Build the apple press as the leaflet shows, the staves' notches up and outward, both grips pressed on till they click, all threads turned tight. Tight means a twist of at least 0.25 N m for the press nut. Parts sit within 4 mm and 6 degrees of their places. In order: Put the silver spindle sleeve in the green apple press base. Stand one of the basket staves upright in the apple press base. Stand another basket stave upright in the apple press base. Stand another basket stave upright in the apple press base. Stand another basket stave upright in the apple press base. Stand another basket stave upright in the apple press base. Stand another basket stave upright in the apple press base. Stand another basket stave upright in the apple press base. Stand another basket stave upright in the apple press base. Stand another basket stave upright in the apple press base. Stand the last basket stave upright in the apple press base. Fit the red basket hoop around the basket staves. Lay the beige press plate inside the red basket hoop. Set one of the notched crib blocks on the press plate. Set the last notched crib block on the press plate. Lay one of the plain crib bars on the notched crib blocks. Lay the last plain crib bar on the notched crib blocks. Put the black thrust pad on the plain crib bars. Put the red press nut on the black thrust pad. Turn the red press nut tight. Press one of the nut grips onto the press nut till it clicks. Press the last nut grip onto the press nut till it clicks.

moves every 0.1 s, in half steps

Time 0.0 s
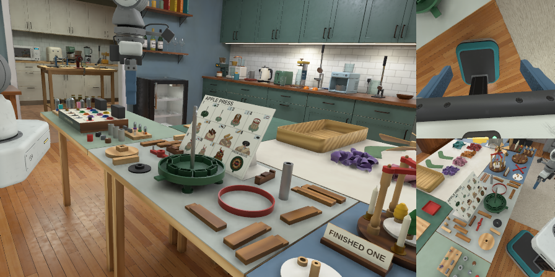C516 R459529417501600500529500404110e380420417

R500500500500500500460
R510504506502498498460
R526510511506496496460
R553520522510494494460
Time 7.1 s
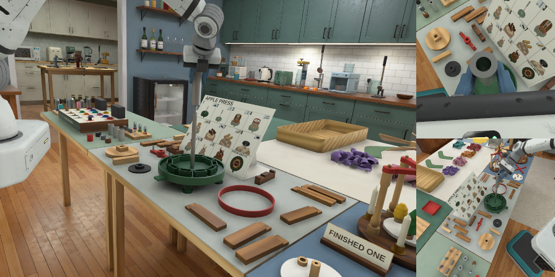C516 R494521490487574566598499520031e420437431

R498502502
R500506500
R500508500
R498506500
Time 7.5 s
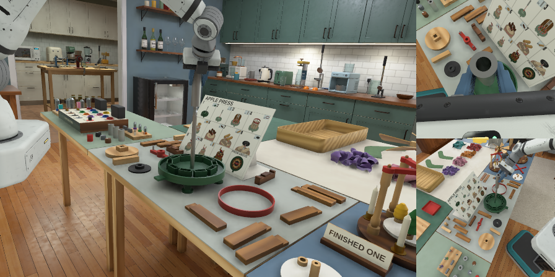C516 R494523491487574566598499520031e421437432

R498506498
R498508498
R500508498
R500508500
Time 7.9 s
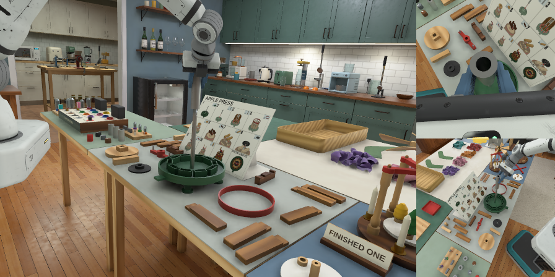C516 R494525491487574566598499520031e422438432

R500504500
hold
R498496498
hold
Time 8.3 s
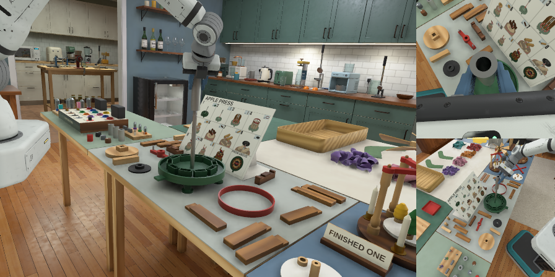C516 R494526491487574566598499520031e422438432

hold
hold
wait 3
R498512498
R498532498
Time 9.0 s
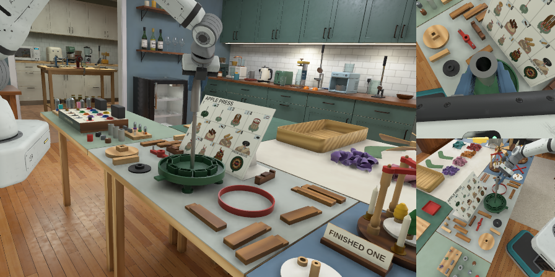C516 R494528491488574566598499520031e422438432

R500548500
R500554498500500500500
R498558498
R500556498
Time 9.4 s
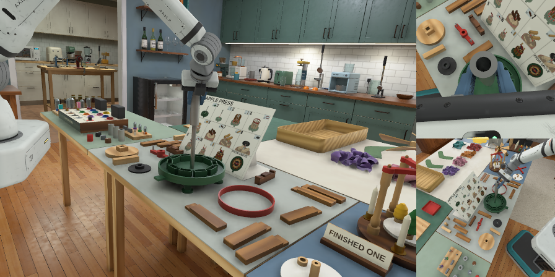C516 R494540491488574566598499520031e427442433

R500556500
R500558500
R498556498
R498556498
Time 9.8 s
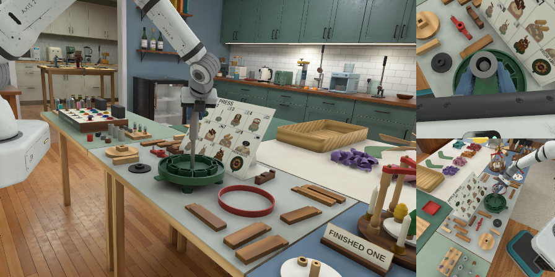C516 R494553491488574566598499520031e433448435

R500556498
R500556498
R500556498
R498556498
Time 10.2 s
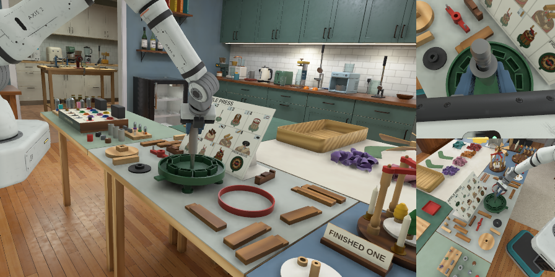C516 R494566491488574566598499520031e439454436

R500554500
R498550500
R498540498
R498526498
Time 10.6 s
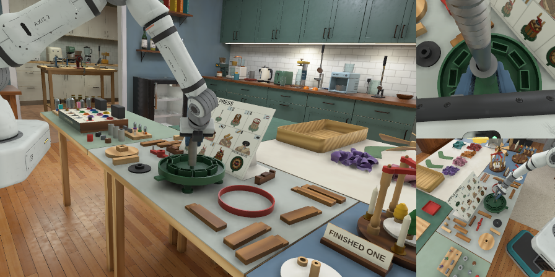C516 R494577491488574566598499520031e444461437

R500516498
R500512500
R500506498
R500500498
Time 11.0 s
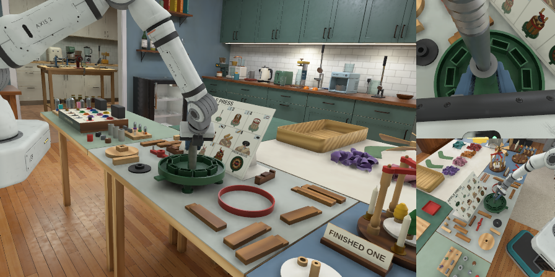C516 R495580491488574566598499520031e446463438

hold
hold
R498498500500500500510
R498498500500500500508
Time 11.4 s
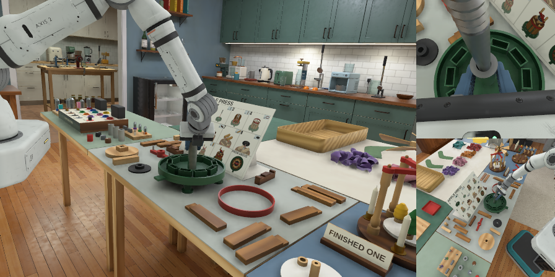C516 R494580491488574566598499520036e446463438

hold
hold
R500498498
R501486486
R505472472
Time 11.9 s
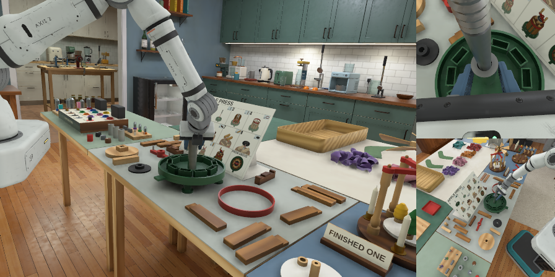C516 R495579490488574566598499520039e445462437

R506472456490498496500
R506482444476496495513
R509504428456492490500
R512524409439490485500
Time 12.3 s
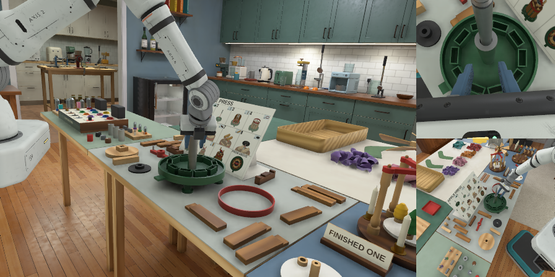C516 R496575478489585552597499523042e441456434

R518530403433488479500
R520528405431486475500
R520528411435482473500
R518528415441478472500
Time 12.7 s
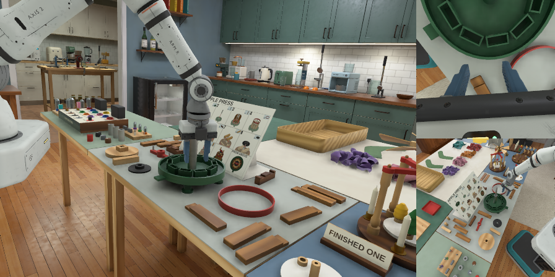C516 R500582457503600506594495534052e438454438

R517526417445476476500
R514524415447476478500
R512524415451476480500
R515524419457476480500
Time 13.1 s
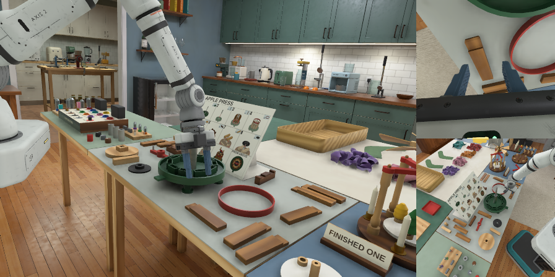C516 R503587439521593471586497551052e439456440

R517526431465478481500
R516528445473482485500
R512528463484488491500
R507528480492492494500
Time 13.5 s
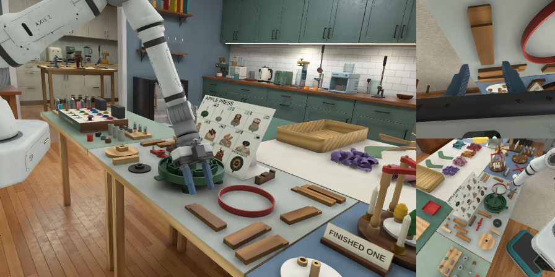C516 R507592428534584457579499561052e444461440

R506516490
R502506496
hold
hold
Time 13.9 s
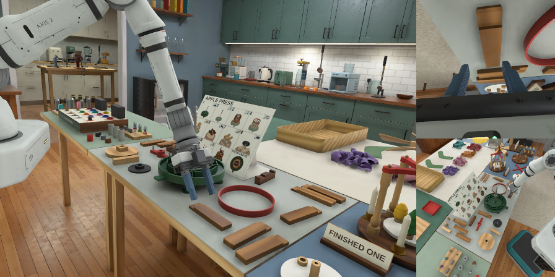C516 R508595426537582457577499563052e445463440

hold
hold
R500498510502500504492
R503498522506498510500
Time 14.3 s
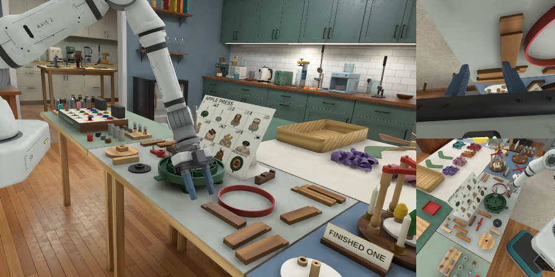C516 R508595427536583457577499563052e445463440

R508498538513494513500
R512496546519492515500
R510496546521492515500
R510496540517494513500
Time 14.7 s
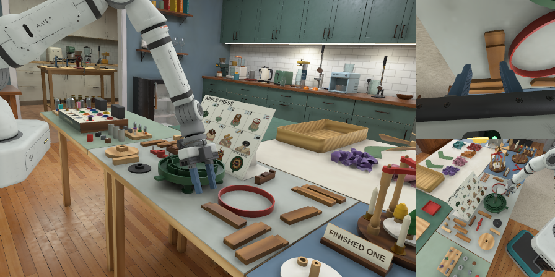C516 R510594436529591469574500567044e445462440

R507502530512494509500
R505506520510496506500
R502504510
hold
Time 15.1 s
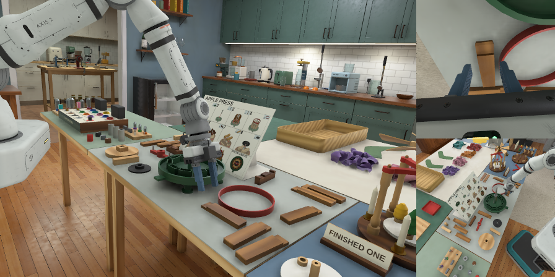C516 R511595440525594476572499569044e445463440

R500500500
hold
hold
hold
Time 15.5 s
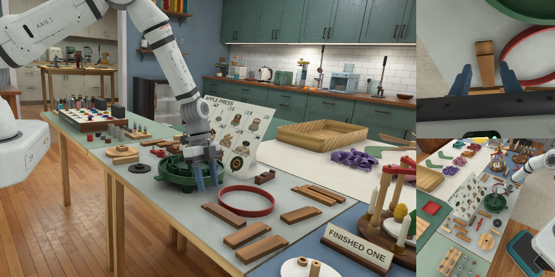C516 R511595440525594476572499569044e445463440

R502516496500500502500
R504534492
R508548490
R508548492
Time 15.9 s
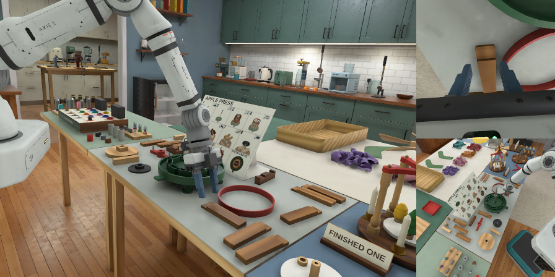C516 R512601439524594476572499569044e448468440

R506544494500498500500
R506536496500498500481
R504520498500500500500
hold
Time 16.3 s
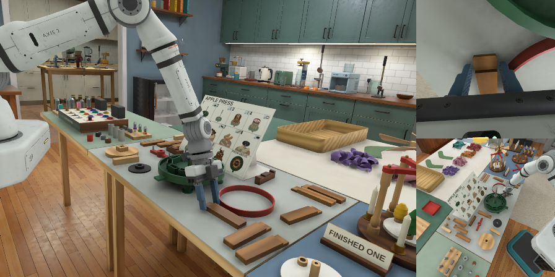C516 R513609438524594476572500570041e452474440

hold
hold
hold
R500496500
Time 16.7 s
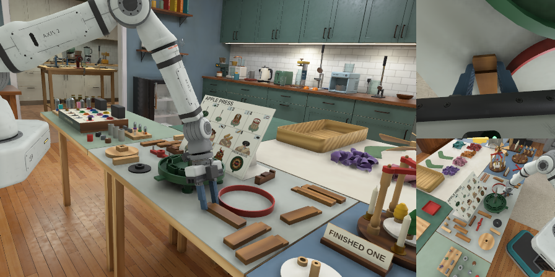C516 R513609438524594476572499569035e452474440

R500480500
R498460500
R492440504506506502500
R485428513514514505500
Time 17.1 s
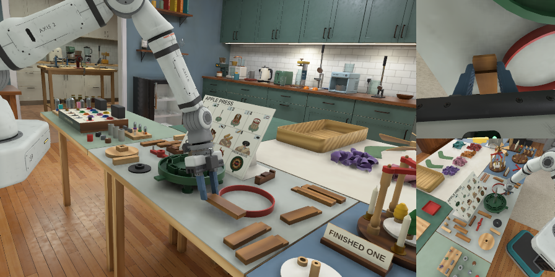C516 R512599439522595478574498567035e449468439

R475426525526526511500
R469432535539534514500
R468436539547536514500
R470436541553536514500
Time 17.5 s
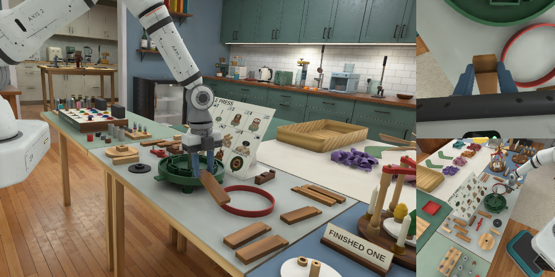C516 R505585446511599503588489546035e441456434

R468436541559536516500
R470434541563534517500
R470432543567532517500
R470430549573532515500
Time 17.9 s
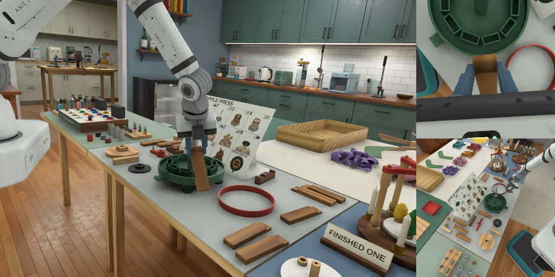C516 R499570455505589546598486516035e436448424

R468432555577530515500
R468434557579530513500
R472442551575528511500
R476452541566526509500
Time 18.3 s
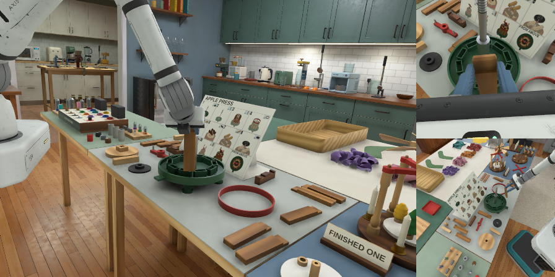C516 R493557467513553584599493489035e435447418

R481476529552522506500
R489498516536516504500
R494518508518508503500
R496528502506504502500
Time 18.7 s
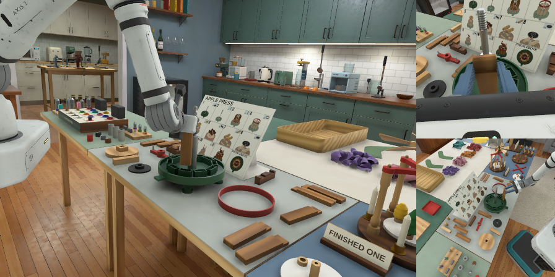C516 R491558470521534592598500478035e440452416

R498522500
hold
hold
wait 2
R500502500500498498500
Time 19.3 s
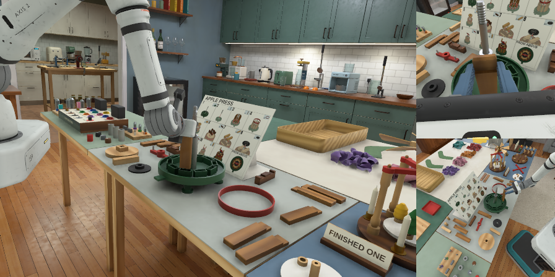C516 R490560470521534592597500478035e441454416

R500504500
R500508500
R500510500
R500510500
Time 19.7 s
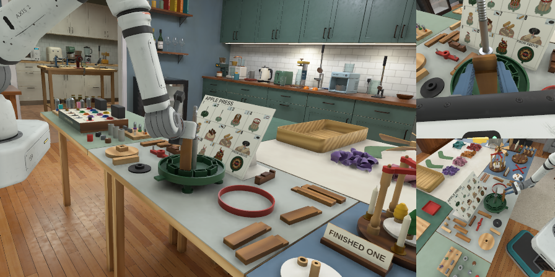C516 R491561470521533592598499479035e443456416

R500510500
R500512500
R500512500
R500510500
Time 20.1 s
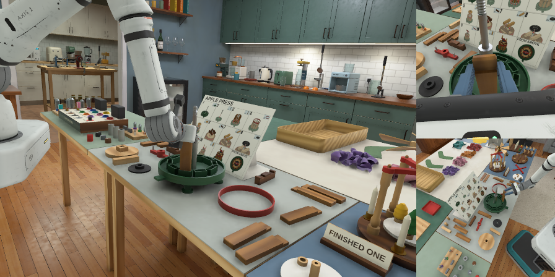C516 R491564470521533592598499479035e444458416

R500510500
R498510500
R498510500
R500510500
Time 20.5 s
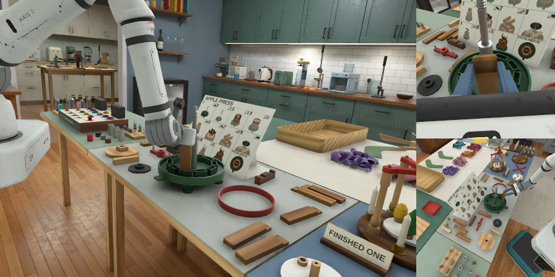C516 R490566470521533592598499479035e446459416

R500508500
R500504500
hold
hold
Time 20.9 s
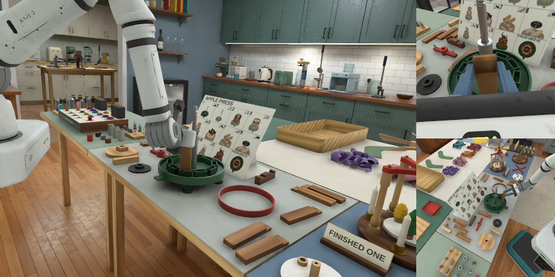C516 R491567470521533592598499479035e446460416

R500500500500500500510
R500500500500500500508
hold
hold
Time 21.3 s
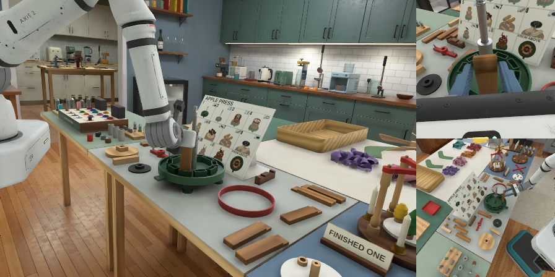C516 R491567470521533592598499479043e446460416

R498496490
R493490474
R486484461498498502500
R478480457496496506500
